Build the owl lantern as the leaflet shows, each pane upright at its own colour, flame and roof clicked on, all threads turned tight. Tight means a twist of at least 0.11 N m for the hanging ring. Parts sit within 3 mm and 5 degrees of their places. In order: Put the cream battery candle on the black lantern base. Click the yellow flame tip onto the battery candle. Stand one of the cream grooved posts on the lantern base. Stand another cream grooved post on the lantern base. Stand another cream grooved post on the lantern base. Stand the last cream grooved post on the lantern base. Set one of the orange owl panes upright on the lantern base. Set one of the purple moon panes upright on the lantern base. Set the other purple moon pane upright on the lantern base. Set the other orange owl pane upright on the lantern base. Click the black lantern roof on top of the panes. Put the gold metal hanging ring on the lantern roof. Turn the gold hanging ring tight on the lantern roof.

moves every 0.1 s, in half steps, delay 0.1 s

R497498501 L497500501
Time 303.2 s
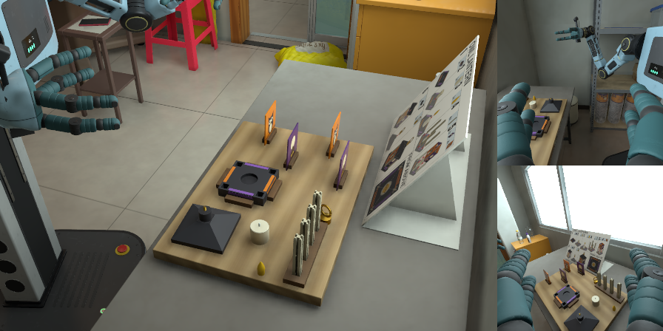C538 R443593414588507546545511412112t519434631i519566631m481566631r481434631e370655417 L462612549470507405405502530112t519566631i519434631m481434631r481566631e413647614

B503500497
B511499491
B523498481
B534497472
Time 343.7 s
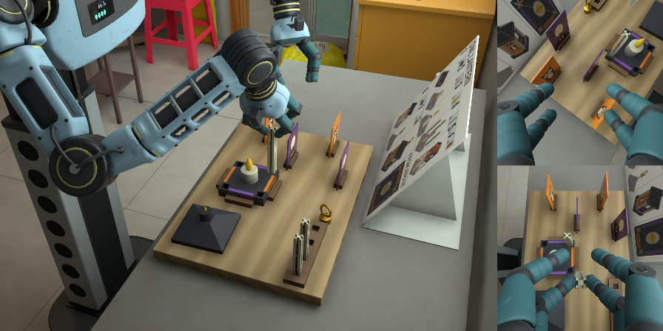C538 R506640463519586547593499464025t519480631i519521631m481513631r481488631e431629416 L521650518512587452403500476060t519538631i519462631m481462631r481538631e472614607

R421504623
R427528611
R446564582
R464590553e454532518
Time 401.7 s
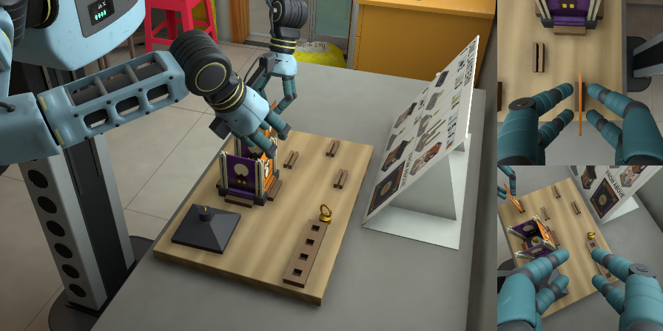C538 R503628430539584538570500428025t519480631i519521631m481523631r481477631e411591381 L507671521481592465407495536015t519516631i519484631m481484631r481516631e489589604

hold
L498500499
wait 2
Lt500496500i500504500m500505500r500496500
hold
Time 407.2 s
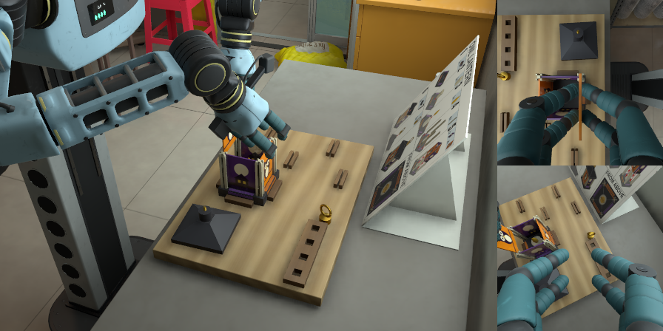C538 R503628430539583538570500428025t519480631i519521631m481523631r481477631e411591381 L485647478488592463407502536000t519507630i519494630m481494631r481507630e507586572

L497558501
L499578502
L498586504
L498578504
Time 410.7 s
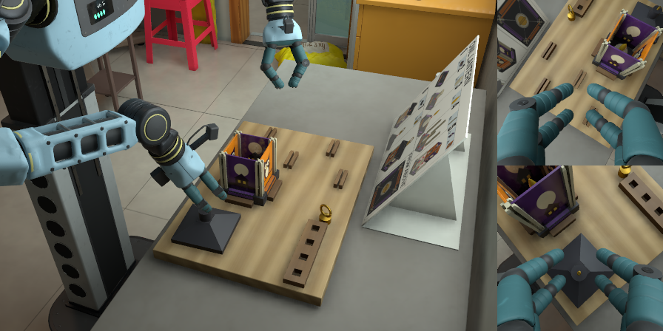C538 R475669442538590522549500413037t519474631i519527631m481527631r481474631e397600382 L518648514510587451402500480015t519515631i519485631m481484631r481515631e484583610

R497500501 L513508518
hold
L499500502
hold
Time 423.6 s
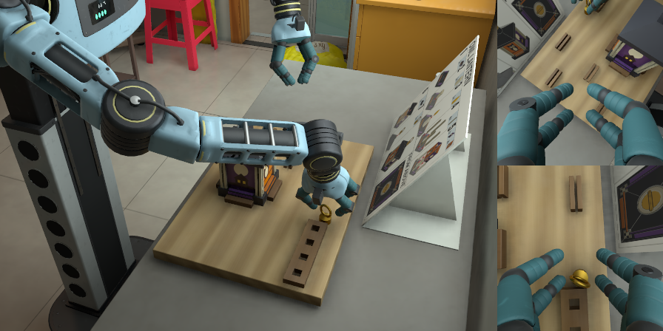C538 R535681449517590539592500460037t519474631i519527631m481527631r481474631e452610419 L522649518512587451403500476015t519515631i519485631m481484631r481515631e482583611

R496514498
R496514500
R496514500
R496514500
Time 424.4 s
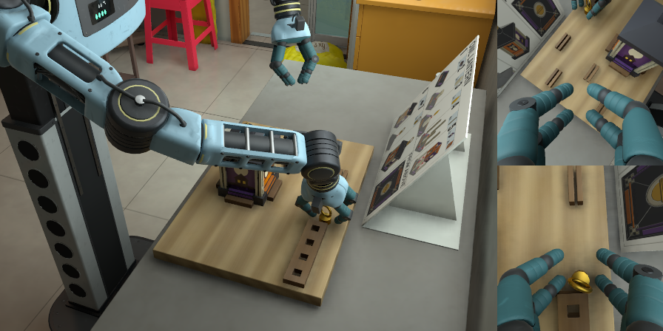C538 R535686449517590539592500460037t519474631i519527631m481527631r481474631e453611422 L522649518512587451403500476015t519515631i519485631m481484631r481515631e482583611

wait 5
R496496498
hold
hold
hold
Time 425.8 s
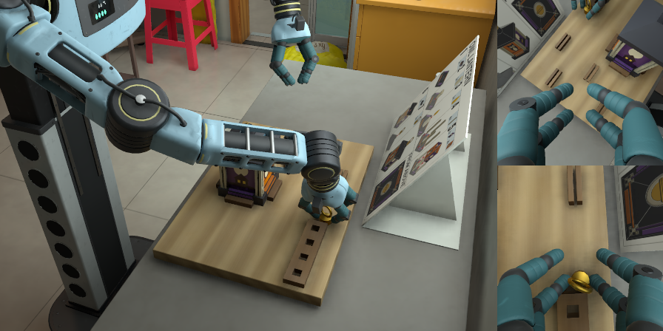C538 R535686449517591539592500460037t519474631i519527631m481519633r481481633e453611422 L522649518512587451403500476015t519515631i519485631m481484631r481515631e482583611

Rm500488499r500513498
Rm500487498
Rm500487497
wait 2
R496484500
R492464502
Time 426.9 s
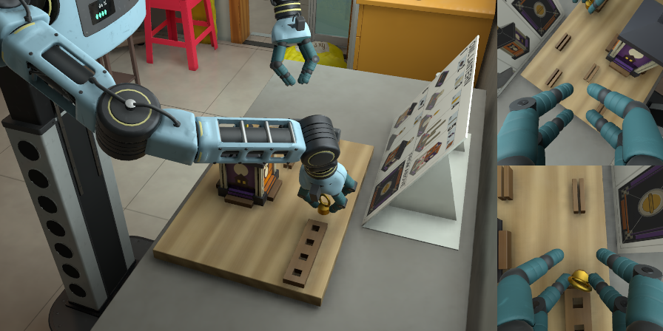C538 R533677451517591539592499460037t519474631i519527631m481518635r481481635e450609415 L522650518512586451403500476015t519515631i519485631m481484631r481515631e482583612

R419392551502496501500
R416396556
R412400559
R409402562501496503500
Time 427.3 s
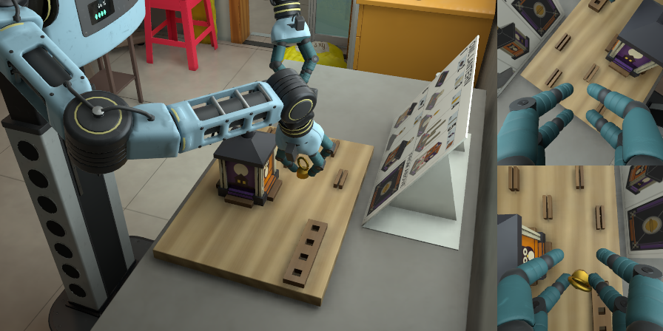C538 R521659459518590539592498461037t519474631i519527631m481518635r481481635e443605403 L521649518512586451403500476015t519515631i519485631m481484631r481515631e482583612

R405408564e483486477
R402414565501496503500e487488482
R406432562e491492488
R416454556
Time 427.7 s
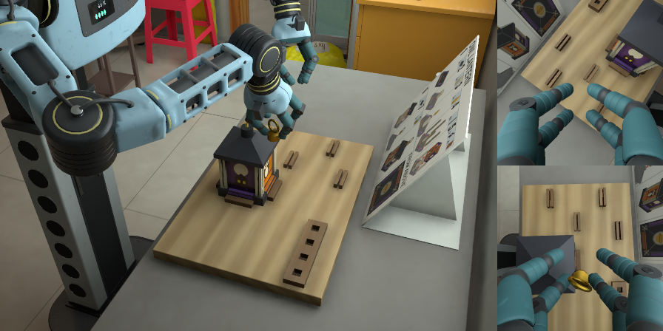C538 R507644469517591539592499462037t519474631i519527631m481518635r481481635e439602398 L521650518512587451403500476015t519515631i519485631m481484631r481515631e482583611

R438484541
R461508524502498501500
R480516512
hold
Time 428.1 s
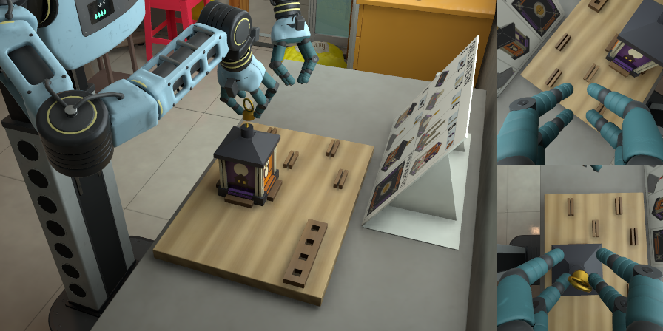C538 R496640477517591539593499463037t519474631i519527631m481518635r481481635e438602397 L521649518512587451403500476015t519515631i519485631m481484631r481515631e483583611

hold
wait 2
R498500499
R498502499500498500500
R498506499501498498500
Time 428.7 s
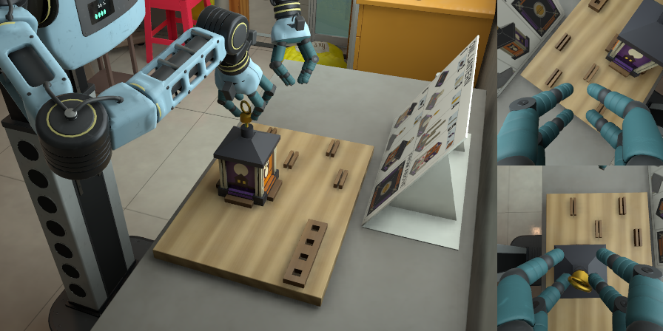C538 R495641477516590540593499463037t519474631i519527631m481518635r481481635e438603397 L521649518512587451403500476015t519515631i519485631m481484631r481515631e483583611

R498510499
R496514498
R496514498
R496514498
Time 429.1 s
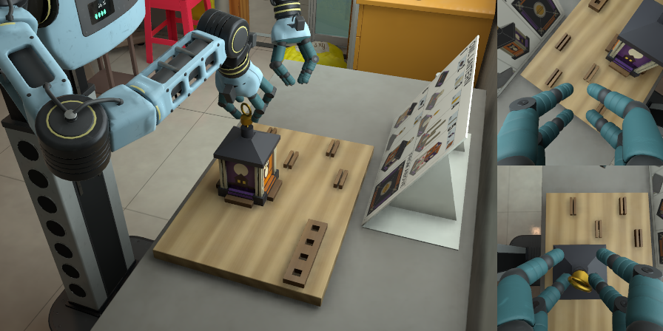C538 R496643477517590540593499464037t519474631i519527631m481518635r481481635e437603397 L522649518512587451403500476015t519515631i519485631m481484631r481515631e483583611

R498510499
hold
hold
hold
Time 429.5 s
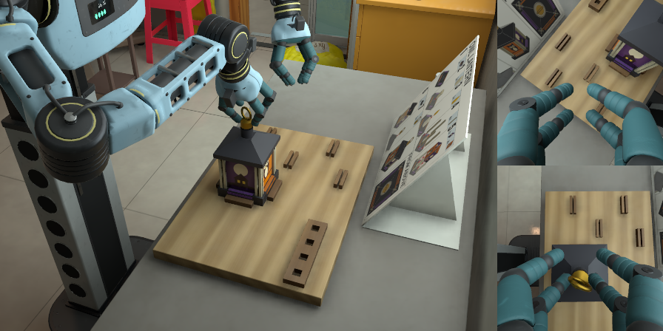C538 R496645477517590540593499464037t519474631i519527631m481518635r481481635e437604397 L522649518512587451403500476015t519515631i519485631m481484631r481515631e483583611

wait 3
R498500499
hold
hold
R497502501500496500500m500493498r500507498
R497504501497490501500m500499500r500501500
R497506505484470505500t500498500i500502500m500502500r500498500
R495510509466446508500t500495500i500505500m500504499r500496499
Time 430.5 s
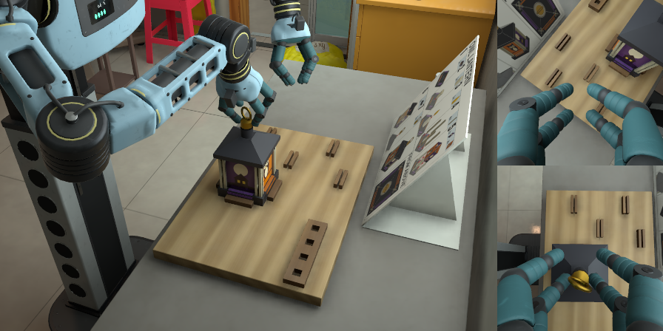C538 R495645477515591540594499467037t519474631i519527631m481518635r481481635e437604397 L521649518512587451403500476015t519515631i519485631m481484631r481515631e483583611

R491510511450422507500t500493500i500507500m500510498r500490498
R487510511443408503500t500497500i500503500m500514497r500487497
R484508507446406495500t500502500i500498500m500509497r500492497
R484508505454414493500m500503498r500497498
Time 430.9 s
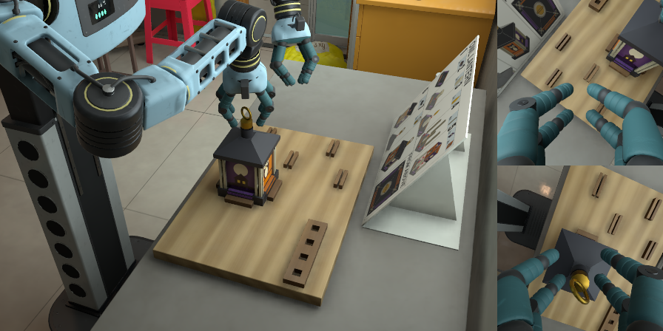C538 R494647479499598518600499509047t519468631i519532631m481528633r481471633e448599405 L522650518512587451403500476015t519515631i519485631m481484631r481515631e483583611

R487504499470440492500t500503500r500501499
R492502498484468496500
Rm500499500r500502500
hold
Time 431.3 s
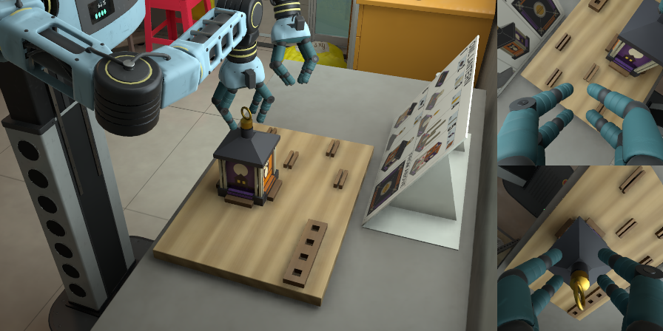C538 R493648479500600501591500541041t519472631i519529631m481529631r481470631e454595412 L521649518512587451403500476015t519515631i519485631m481484631r481515631e483583611

hold
hold
Rm500488500r500512500
Rm500485498r500515498
Rm500485498r500515498
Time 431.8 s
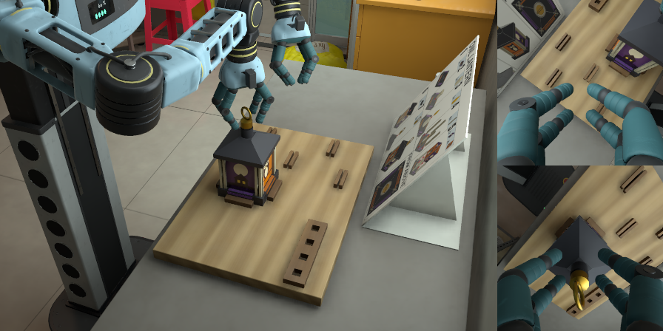C538 R493648478500600500591500541041t519472631i519528631m481524632r481476632e454595412 L522649518512587451403500476015t519515631i519485631m481484631r481515631e482583611

Rm500485497r500515497
Rm500485496r500516495
Rm500485495r500517494
Rm500485495
hold
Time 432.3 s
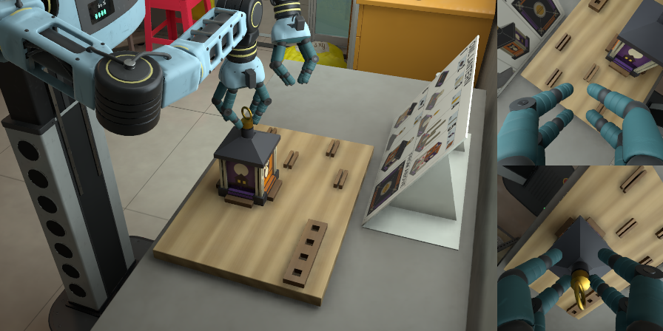C538 R493648478500600500591500541041t519472631i519528631m481517631r481483632e454595412 L522649518512587451403500476015t519515631i519485631m481484631r481515631e483583611

hold
R502500501500534500500
R508500502500572500500
R515500502500610500500
R519498499500630500500
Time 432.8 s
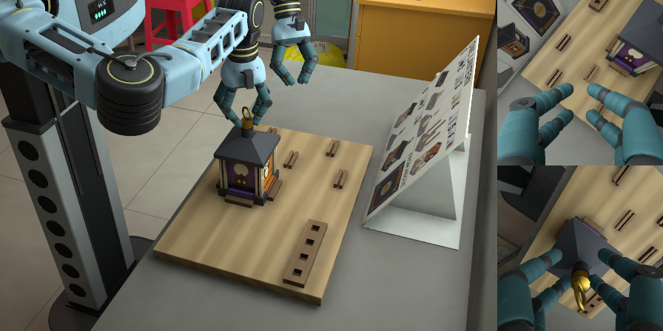C538 R494648479500600500598500520040t519472631i519528631m481517632r481483631e455595412 L522649518512587451403500476015t519515631i519485631m481484631r481515631e483583611

R519500495500642500500
R519500490500646500500e498522508
R517500486500648500500e494524503
R512500482500650500500e492524502
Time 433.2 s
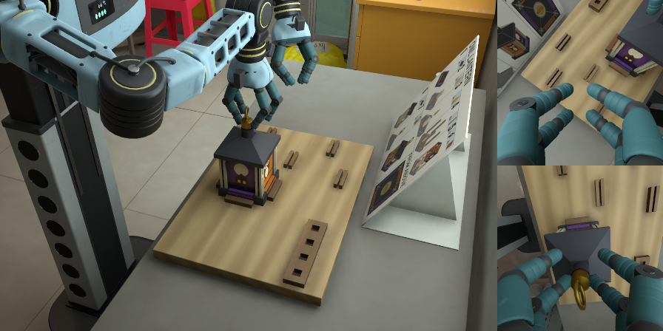C538 R497648478500600500583501444040t519472631i519528631m481517632r481483631e455597414 L522650518512587451403500476015t519515631i519485631m481484631r481515631e483583611

R509498480498650499500e489522499
R504498477498650499500e489522496
R500500475498648499500e487524495
R496500475500648500500
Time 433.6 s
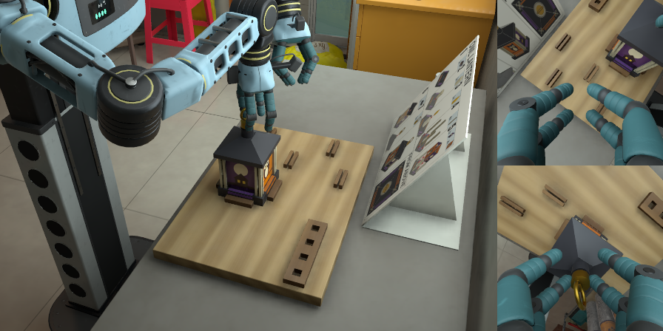C538 R499648475500600500514500401040t519472631i519528631m481517632r481483631e453601414 L522650518512587451403500476015t519515631i519485631m481484631r481515631e483583611

R492500477500648500500
R487500479500650500500e487508486
R483500481500650500500e487506486
R478498486499650502500e491498484
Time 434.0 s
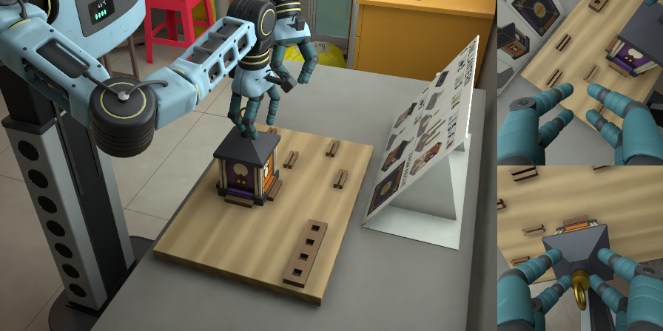C538 R498649471500600500428500431040t519472631i519528631m481517632r481483631e450605412 L522649518512587451403500476015t519515631i519485631m481484631r481515631e482583611

R476498489499650502500e490500485
R474498493499648502500e493496487
R473500499499648502500e494496490
R475500504500648500500e496500495
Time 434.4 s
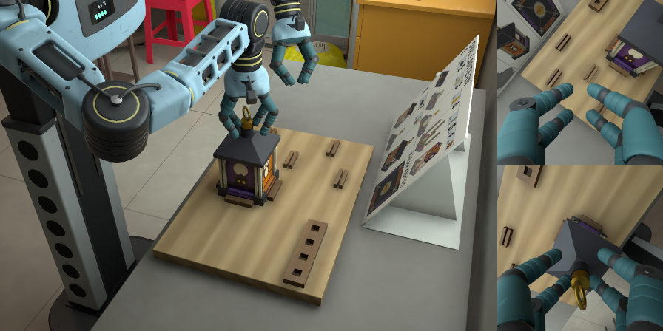C538 R495648470500600500400500497040t519472631i519528631m481517632r481483631e449605410 L522650518512587451403500476015t519515631i519485631m481484631r481515631e482583611

R477500508500650500500e499496497
R477498512500648500500e501504503
R481498514499638502500e505496503
R485500515501620503500e506496506
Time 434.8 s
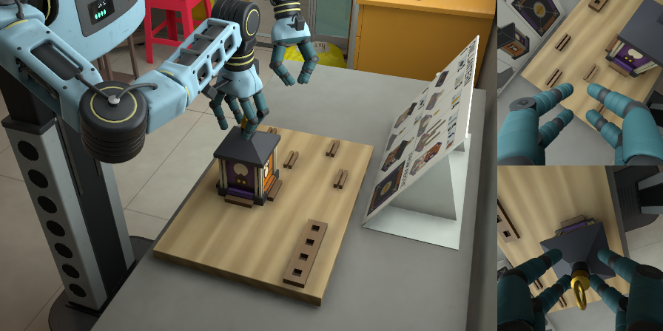C538 R491649471500600500430501572040t519472631i519528631m481517632r481483631e448605409 L521650518512587451403500476015t519515631i519485631m481484631r481515631e482583611

R492500510502582501500
R494500506500546500500
R496498503500518500500
hold
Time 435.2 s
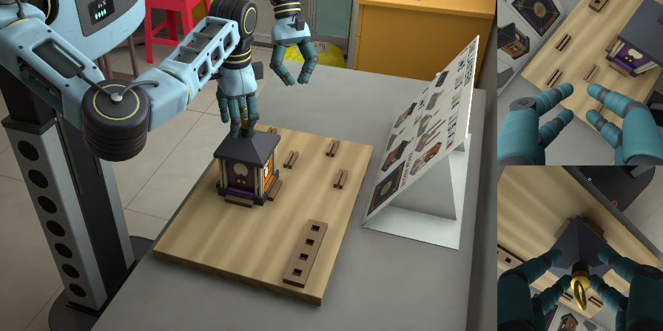C538 R490649473500600500469500595040t519472631i519528631m481517632r481483631e449604409 L521649518512587451403500476015t519515631i519485631m481484631r481515631e482583611

hold
R496500498
R496500498500498500500m500492498r500508497
R496500498500496500500m500501500r500499500
R498498495500476500500t500498500i500502500m500502500r500498500
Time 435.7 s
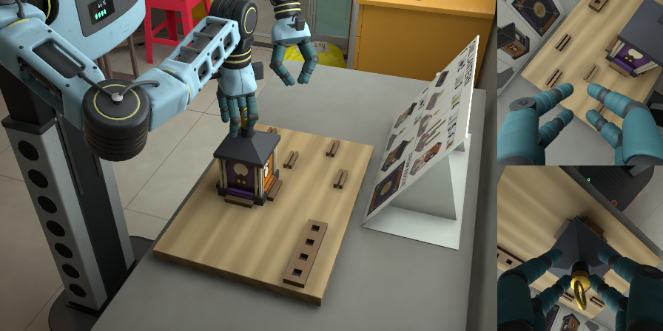C538 R490649473500600500469500595040t519472631i519528631m481517632r481483632e449604409 L522649518512587451403500476015t519515631i519485631m481484631r481515631e483583611

R501500489500444500500t500495500i500505500m500504500r500496500
R505500487500410500500m500511499r500489499
R510500485501384498500t500499500i500501500m500513499r500487499
R515498485501368498500t500502500i500499500m500509500r500491500
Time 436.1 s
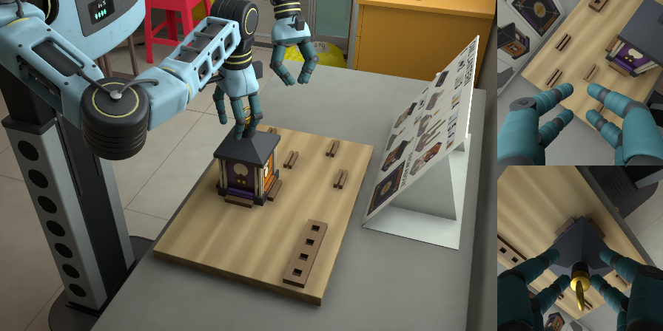C538 R490649472499600500447500585047t519468631i519532631m481522632r481478632e449603408 L522649518512587451403500476015t519515631i519485631m481484631r481515631e483583611

R517498486501360498500i500498500m500504500r500496500
R519498490500356500500
R519498495500354500500
R520498502500354500500
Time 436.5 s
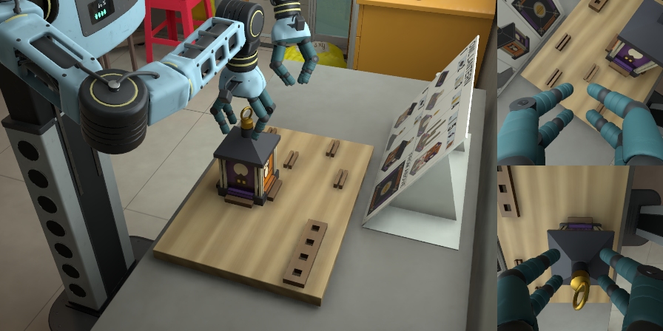C538 R493649470500600500403500525045t519470631i519531631m481530631r481470631e450599407 L522649518512587451403500476015t519515631i519485631m481484631r481515631e483583611

R519498506501354498500
R518500510501354498500
R516498513501356498500
R512498516501356498500
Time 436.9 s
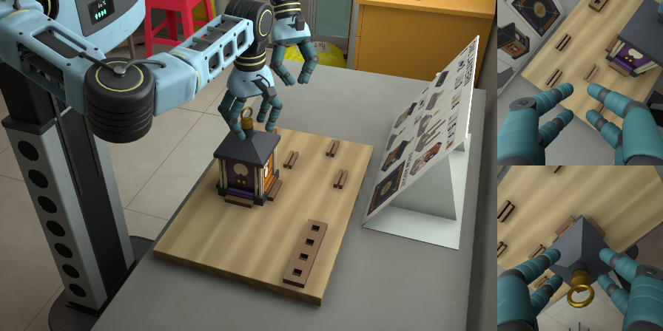C538 R497649470500600500416499446044t519470631i519530631m481530631r481470631e452595409 L522650518512587451403500476015t519515631i519485631m481484631r481515631e483583611

R508498518501356498500
R503498520501354498500
R497498521501354498500
R495498522501354498500
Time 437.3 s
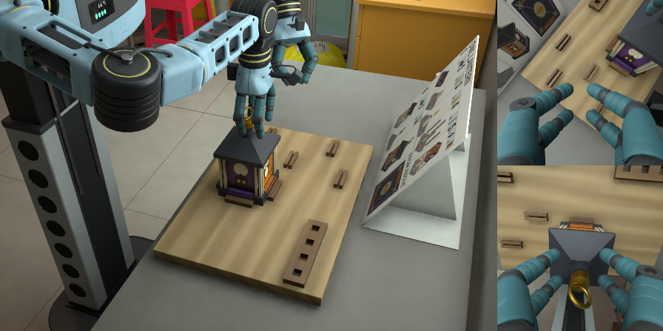C538 R499649473500600500482500402044t519470631i519530631m481530631r481470631e455592411 L522650518512587451403500476015t519515631i519485631m481484631r481515631e483583611

R489500519500356500500
R486498517500356500500
R482498515502356501500
R480500512502354501500
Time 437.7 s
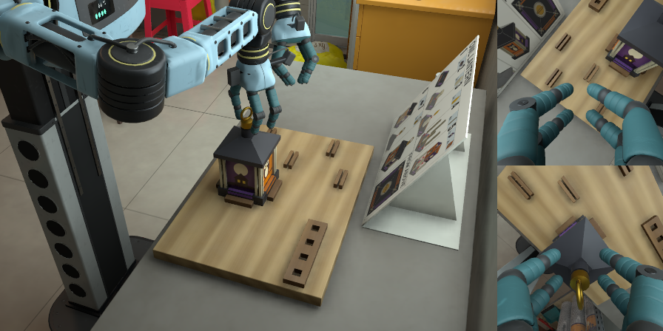C538 R498648477500600500559500419044t519470631i519530631m481530631r481470631e456590413 L522649518512587451403500476015t519515631i519485631m481484631r481515631e483583611

R477498508500354500500
R477500504500362500500
R477500501500372500500
R480500498502400501500
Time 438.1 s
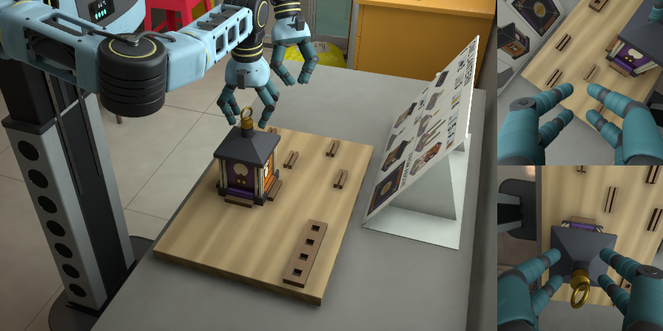C538 R495648479500600500599500488044t519470631i519530631m481530631r481470631e457588413 L522649518512587451403500476015t519515631i519485631m481484631r481515631e483583611

R488498498500438500500
R492498498500472500500
hold
hold
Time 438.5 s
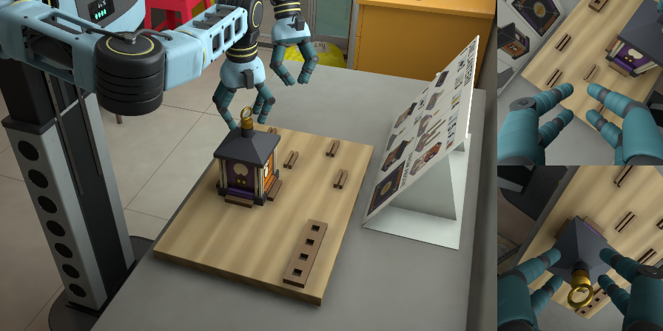C538 R493648479500600500595500531044t519470631i519530631m481530631r481470631e456587412 L522649518512587451403500476015t519515631i519485631m481484631r481515631e483583611

hold
Rm500492500r500508500
Rm500487500r500512500
Rm500485499r500515499
Rm500485498r500515498
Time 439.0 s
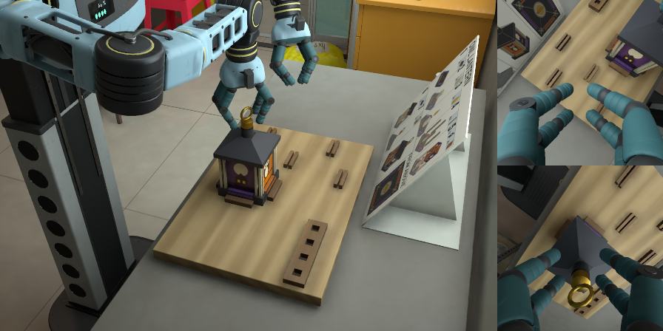C538 R493648479500600500595500532044t519470631i519530631m481525632r481475631e456587412 L522649518512587451403500476015t519515631i519485631m481484631r481515631e483583611

Rm500485497r500515497
Rm500483495r500515496
Rm500483493r500516494
Rm500483493r500516494
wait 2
R503500499500534500500
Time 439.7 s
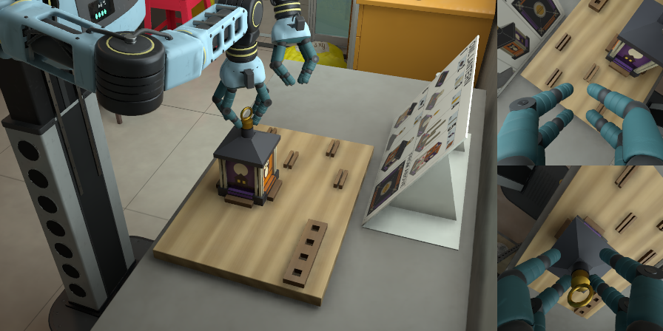C538 R493648479500600500595500532044t519470631i519530631m481517632r481483632e456587412 L522650518512587451403500476015t519515631i519485631m481484631r481515631e483583611

R509500500500570500500
R514500499500606500500
R518500496500628500500
R520500493500638500500
